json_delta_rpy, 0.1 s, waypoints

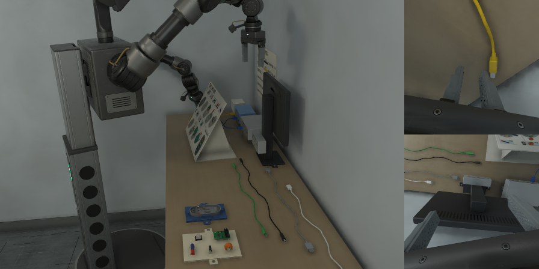R 566 -282 455, 0 0 -100, 0 100 0, 110. L 635 419 40, 31 1 -95, -3 100 0, 26. Base. Camera -252 -1610 755, 37 85 -37, 91 -42 -4

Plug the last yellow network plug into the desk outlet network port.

{"right": {"position": {"x": -0.4, "y": 0.0, "z": -0.6}}, "left": {"position": {"x": -6.3, "y": 0.7, "z": 48.0}, "rotation": {"roll": -0.6, "pitch": 10.3, "yaw": 0.0}, "grip": 0.21}, "base": {"forward": -0.1, "left": 0.0, "turn_left": 0.0}}
